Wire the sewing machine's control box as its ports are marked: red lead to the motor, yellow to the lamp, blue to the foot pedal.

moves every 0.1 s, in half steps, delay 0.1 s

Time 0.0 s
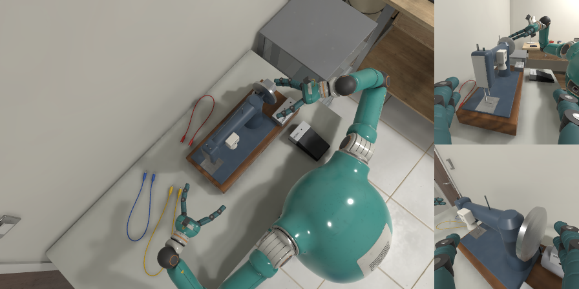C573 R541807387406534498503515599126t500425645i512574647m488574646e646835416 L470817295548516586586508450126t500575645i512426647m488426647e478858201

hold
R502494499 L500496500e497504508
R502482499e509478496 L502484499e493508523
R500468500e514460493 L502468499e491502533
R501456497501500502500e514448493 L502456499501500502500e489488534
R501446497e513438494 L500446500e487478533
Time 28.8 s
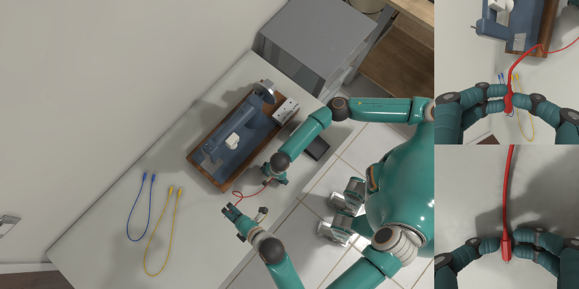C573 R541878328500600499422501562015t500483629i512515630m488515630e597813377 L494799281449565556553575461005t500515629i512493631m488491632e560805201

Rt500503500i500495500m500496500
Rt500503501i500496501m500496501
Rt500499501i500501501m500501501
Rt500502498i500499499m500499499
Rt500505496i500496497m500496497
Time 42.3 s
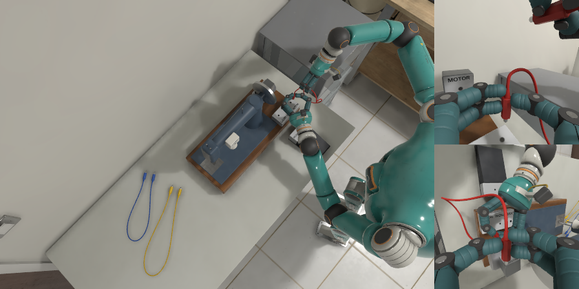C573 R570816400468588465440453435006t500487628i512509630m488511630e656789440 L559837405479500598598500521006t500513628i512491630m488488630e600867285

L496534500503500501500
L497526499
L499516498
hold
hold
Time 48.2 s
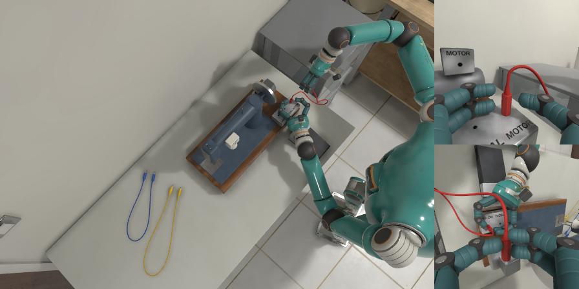C573 R570816400468588465440453435006t500487628i512509630m488511630e656789440 L558849404479499598598501521028t500523630i512479631m488478631e597868280

L500500496
L504500471
R498500501498502501500 L510498447501500502500
R491506504497510508500e517498503 L509488449503498507500
R481514511497516517500 L506474466505498511500
R466522518498510525500 L501468479505498511500
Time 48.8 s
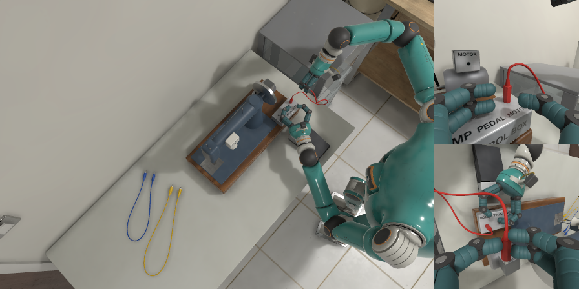C573 R569816401465587465439451438006t500487628i512509630m488511630e658789440 L560847396478497598598504522027t500522629i512479631m488478631e600871273

R451526523501498530500 L498470486504498509500
R441528521506486531500 L498480486
R438532518509480529500 L497494479
R439538507509478524500 L501512469499498498500
R444548493508476518500 L505524458498500496500e519514460
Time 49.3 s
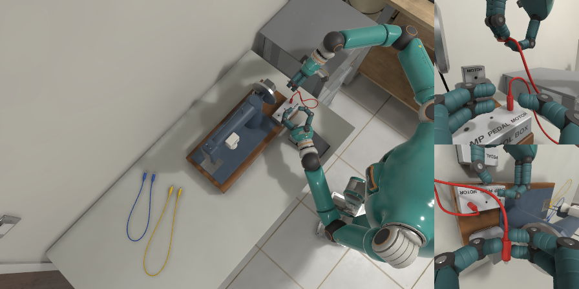C573 R555823406446576464457438434006t500487628i512509630m488511630e658797440 L560841390478493597597509523027t500522629i512479631m488478631e600872269

R466560474497484508500 L512522455498502492500e520514458
R491566462483494497500 L515514456498502490500
R506554471474502492500 L513502467497502493500
R511536486469508490500e510526498 L510492480497502495500
R504522500469512486500 L506492489498502496500
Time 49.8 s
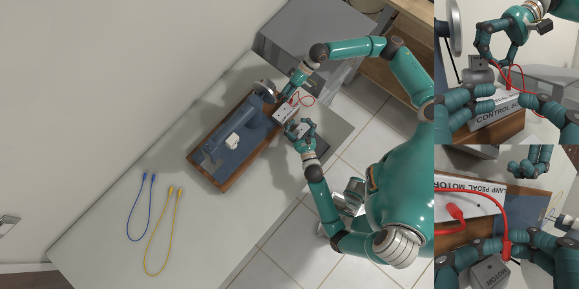C573 R548838399446570452468431435006t500487628i512509630m488511630e652809437 L563845379478497597597503522027t500522629i512479631m488478631e605875260

R497512504473512484500 L505496491498502496500
R495506503484508490500 L502498495
hold
hold
hold
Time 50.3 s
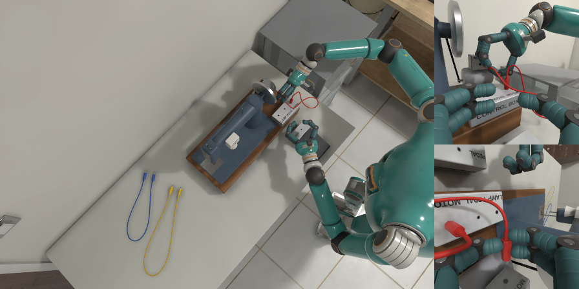C573 R548841399449565444456424453006t500487628i512509630m488511630e652812437 L564844377479499598598501521027t500522629i512479631m488478631e606875258

hold
hold
R490502511501492502500
R480506523504488503500
R480506523503492501500
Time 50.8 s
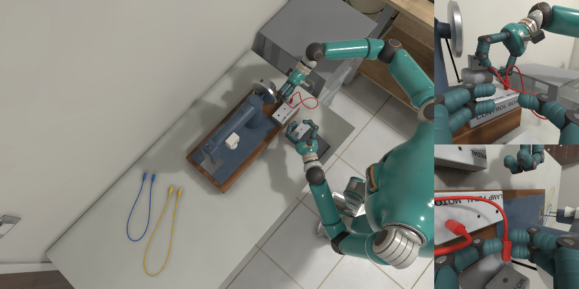C573 R547842400449565443458424451006t500487628i512509630m488511630e651812436 L564844377479498598598501521027t500522629i512479631m488478631e606875259

R483502517
R491500509
R497500504501500502500
hold
hold
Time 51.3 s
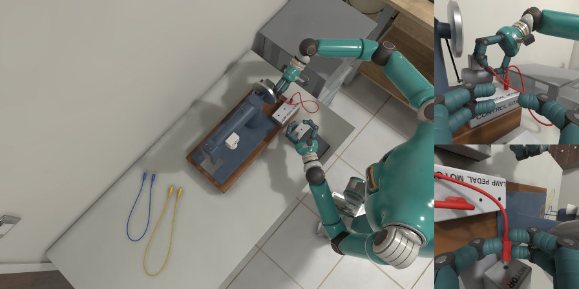C573 R544842404451565442460424449006t500487628i512509630m488511630e646813434 L564844377479498598598501521027t500522629i512479631m488478631e606875259

hold
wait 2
R499500503
R495500504
R494500505
R494500505
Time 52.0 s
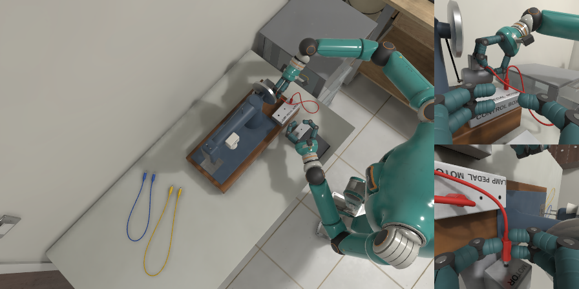C573 R543842405451565442460424449006t500487628i512509630m488511630e646813434 L564844377479498598598501521027t500522629i512479631m488478631e606875259

R492500506
R492500506
hold
R496498506
hold
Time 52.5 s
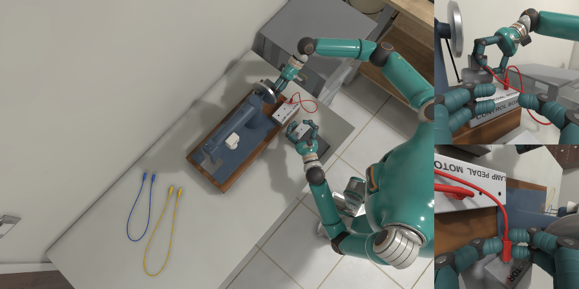C573 R542842406451565442460424448006t500487628i512509630m488511630e644813434 L564844377479498598598501521027t500522629i512479631m488478631e606875258

R497500504
hold
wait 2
R494498507500502500500t500510495i500492496m500492496
R490498511501504502500t500513492i500489494m500489494
R487498515t500514492i500488494m500488494
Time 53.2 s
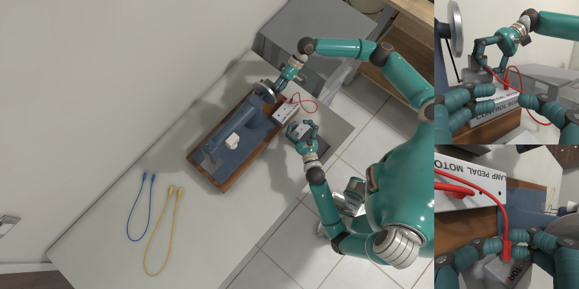C573 R542842406451565442460424449006t500487628i512509630m488511630e644813434 L564844377479498598598501521027t500522629i512479631m488478631e606875258

R486496518
R486496518501502502500
R486496518504504503500
R487496519
hold
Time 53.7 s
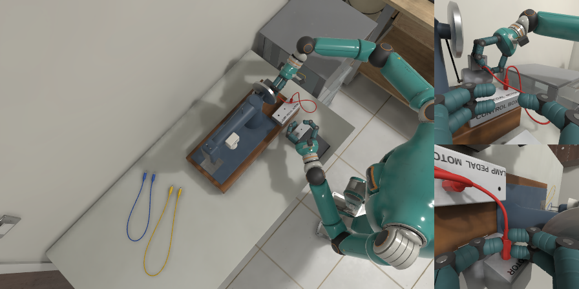C573 R541842407450565443460424448005t500488629i512509630m488510630e643813433 L565844377479498598598501521027t500522629i512479631m488478631e606875258

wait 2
R491496513498502501500
R494498507
R499498503499498498500
R504498498
hold
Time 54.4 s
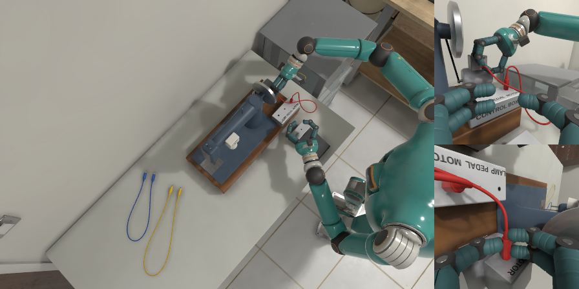C573 R541842407450565443460424449005t500488629i512509630m488511630e644813433 L564844377479498598598501521027t500522629i512479631m488478631e606875259

hold
R500500500
R496500502
hold
hold
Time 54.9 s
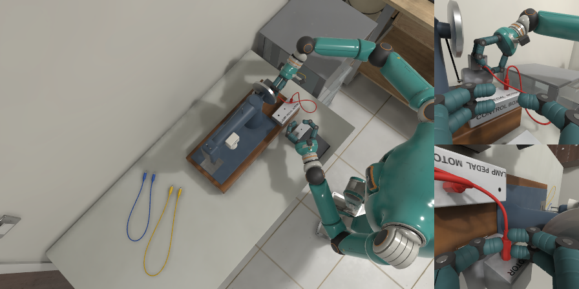C573 R541842407451565442460424448005t500488629i512509630m488511630e643813433 L564844377479498598598501521027t500522629i512479631m488478631e606875259

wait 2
R498500501t500514491i500488493m500488493
R500500500502500499500t500509494i500494496m500493496
Rt500498499i500504499m500503499
Rt500490502i500512500m500510500
Rt500490501i500513501m500511501
Rt500491501i500510501m500509501
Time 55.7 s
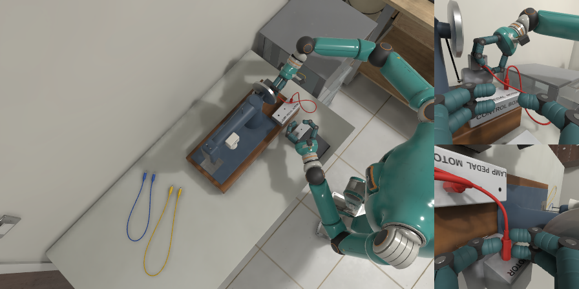C573 R541842407451566443460425448012t500484629i512513630m488514630e643813433 L564844377479498598598501521027t500522629i512479631m488478631e606875259

Rt500497499i500504500m500504500
Rm500501500
hold
hold
R502496504
R514480516
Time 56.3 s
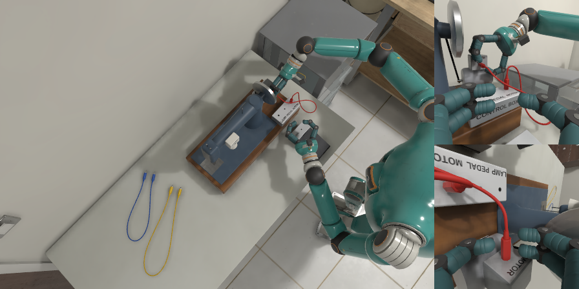C573 R541842407451566443460425448027t500477629i512522630m488522630e643813433 L564844377479498598598501521027t500522629i512479631m488478631e606875258

R525462530501498502500e520474515
R520442533504494509500
R511428528508490516500
R522420532503494512500
R536424538495502503500
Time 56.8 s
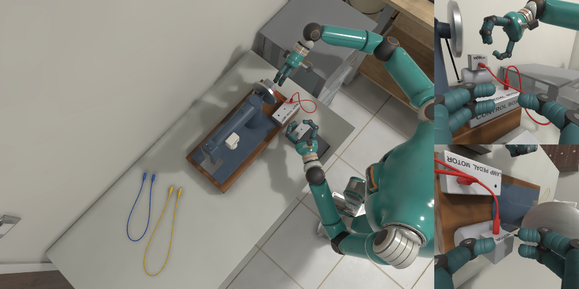C573 R545828414449564443468424444027t500477629i512522630m488522630e647807436 L564844377479498598598501521027t500522629i512479631m488478631e606875259

R543452540494506492500
R541482536495506485500
R525498519497504488500
R507500506
R500500500501500497500
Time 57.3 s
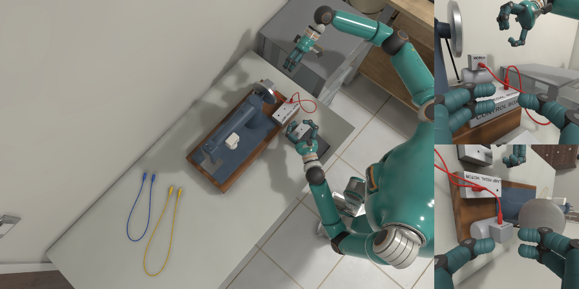C573 R554819423451565443460424448027t500477629i512522630m488522630e653801439 L564844377479498598598501521027t500522629i512479631m488478631e606875259

hold
hold
R496484502502506499500 L483490483501508488500
R490466502504514498500e504474503 L463478464501518478500
R486460504504518498500e504470503 L448476449497520470500
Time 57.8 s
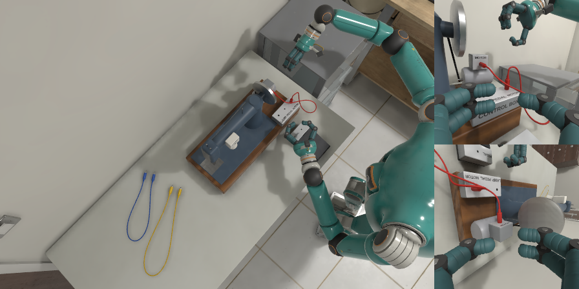C573 R554817423450567445457425449027t500477629i512522630m488522630e652800439 L562843375483499599598495517027t500522629i512479631m488478631e603874257

R484466508504520498500e501472502 L441482444492516468500
R480466509505520497500e495476498 L436478439487514468500
R479464512505522497500 L436474439484512470500
R478462510504524498500 L440468442482506471500
R479464512504522498500 L445462449479502470500
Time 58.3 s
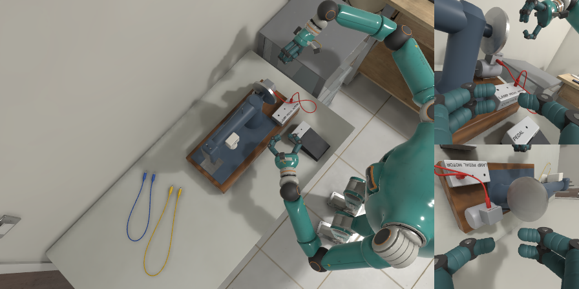C573 R548807426442570459446429455027t500477629i512522630m488522630e651792439 L545836359497512599594468506027t500522629i512479631m488478631e580864243

R481464511504522500500 L455454457478496473500
R481466511504524500500 L461450463477490475500
R483470510504522500500 L468450469477486475500
R484472508504520500500 L473448471478482477500
R486476507503520501500 L477448473480478481500e457454507
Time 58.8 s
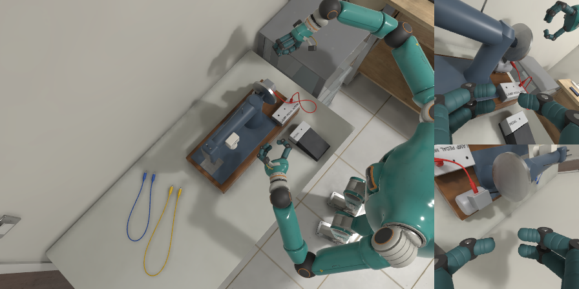C573 R543798429435572475437430464027t500477629i512522630m488522630e649786438 L534823347495532595582447522027t500522629i512479631m488478631e564850238

R488478508503518501500 L477450475483474482500
R490482507503516501500 L477454475484472481500
R489484505504516503500 L477458473485472483500
R489486505504516503500 L476462472488470484500
R493490503503516501500 L476466472489468485500
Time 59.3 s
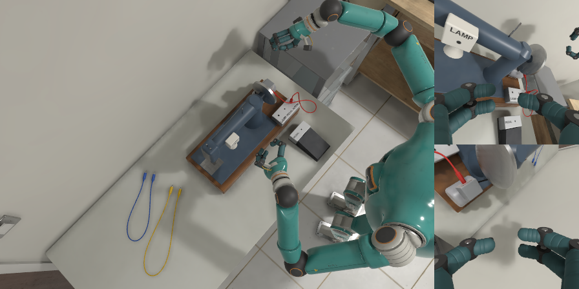C573 R539792431430571488433430473027t500477629i512522630m488522630e647783437 L527810340479548585563440550027t500522629i512479631m488478631e553837240

R492492502501514502500 L476470472491468486500
R493492503501512502500 L476474472491468486500
R493494503501512502500 L477478473493468486500
R495496503502512504500 L477480473493466486500
R494498501504512503500 L478486477494468487500
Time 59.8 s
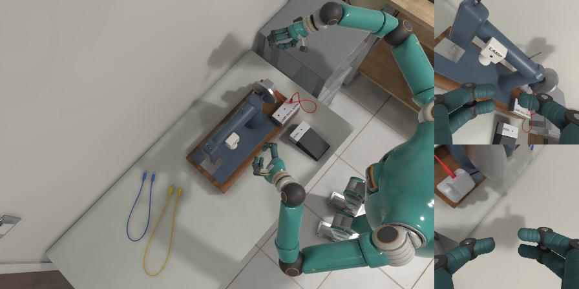C573 R537790432428570498432429481027t500477629i512522630m488522630e646781436 L520803331462558572535437570027t500522629i512479631m488478631e547826241

R496498502503512501500 L481488478496468486500
R496498500501510502500 L483492482495468485500
R496498502501508502500 L486492484493470486500e486456502
L491496491494482492500e489462496
R500500500500502500500 L496498495496494497500
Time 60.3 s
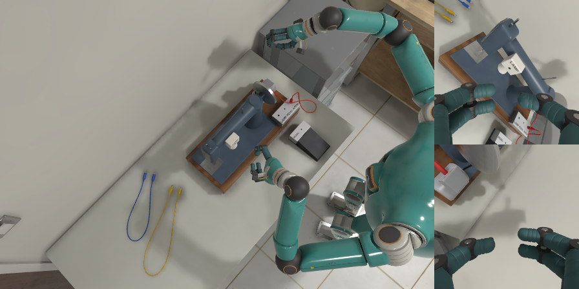C573 R536789433427568506431428486027t500477629i512522630m488522630e646780436 L515800326451567556505438579027t500522629i512479631m488478631e543817243

hold
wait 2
B500501499
B501503499
B502505498
B502508497
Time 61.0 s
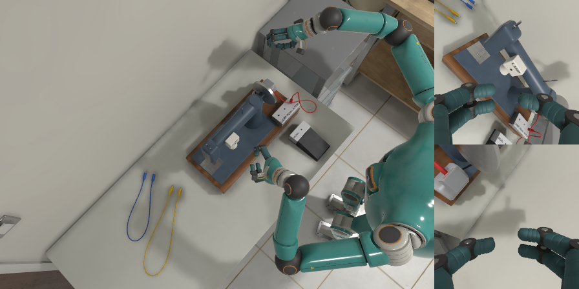C573 R536789433427568506431428487027t500477629i512522630m488522630e646780435 L515800325451568555504439579027t500522629i512479631m488478631e542815242

B502510496
B503512495
B503513494
B504515493
R500500500 B504517492
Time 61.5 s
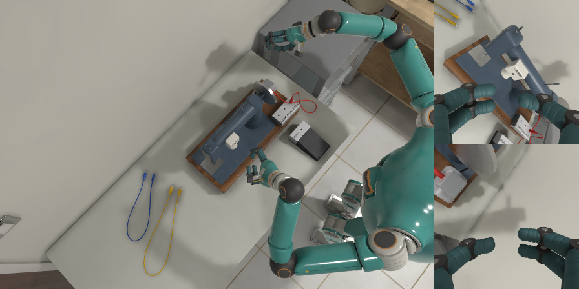C573 R534789430428568508431428488027t500477629i512522630m488522630e644780431 L512800323452568556506439579027t500522629i512479631m488478631e538815240

B505520491
B505521491
B506522490
B506524489
B507526488
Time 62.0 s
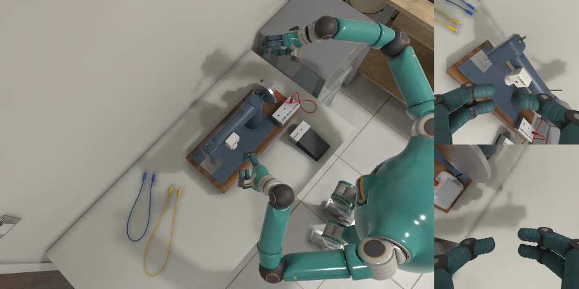C573 R531789426428568510431428490027t500477629i512522630m488522630e641780423 L505800320454568557509439579027t500522629i512479631m488478631e528815236

B507528488
B507529487
B508531487
B509532486
B509533485
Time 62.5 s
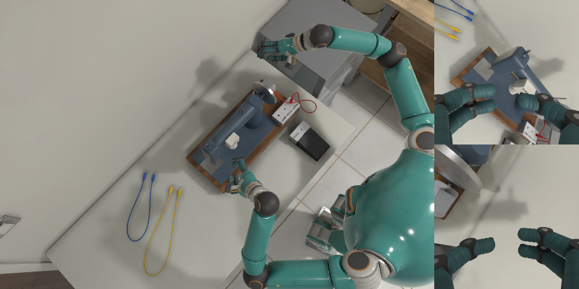C573 R527789420428568514430428494027t500477629i512522630m488522630e636780412 L495800315457568559512439578027t500522629i512479631m488478631e514815230

B509534485
B509536484
B509536484
B509537484
L500500500 B510537483
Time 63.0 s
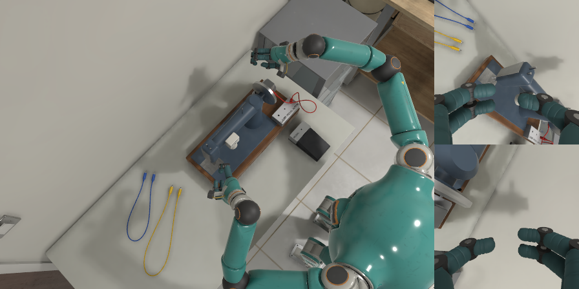C573 R521789413429568518430428498027t500477629i512522630m488522630e630780399 L483800311461568562517439578027t500522629i512479631m488478631e497815224

B510538483
B510539483
B510540483
B511540482
B511539482
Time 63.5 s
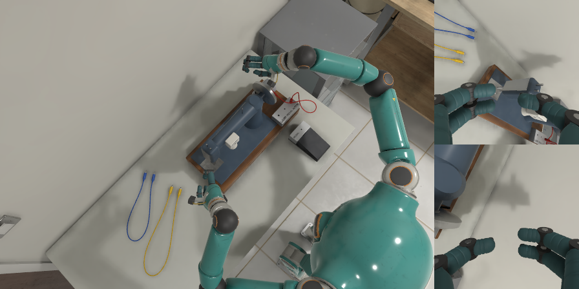C573 R513789406431568522430428503027t500477629i512522630m488522630e621780384 L469800306465568564522439576027t500522629i512479631m488478631e477815219

B510539482
B510539483
B510539483
B510540483
B510539482
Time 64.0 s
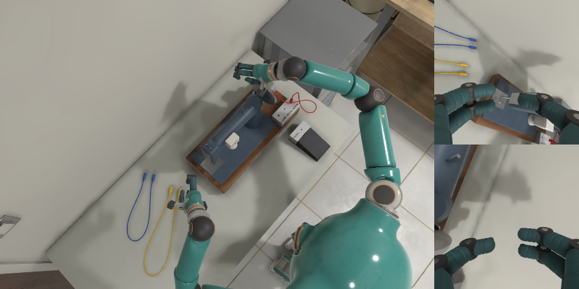C573 R506789399432568527431428507027t500477629i512522630m488522630e612780370 L455800302469568567527439575027t500522629i512479631m488478631e457815215

B510538483
B510538483
B510537484
B509536484
B509534485
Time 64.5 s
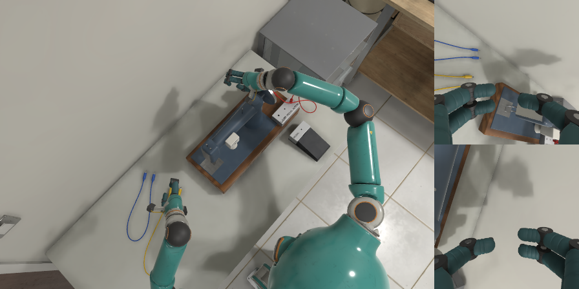C573 R498789393434568531431428512027t500477629i512522630m488522630e602780357 L440800300474568568532439573027t500522629i512479631m488478631e437815213

B509533485
B508533485
B508532486
B508530487
B508529487
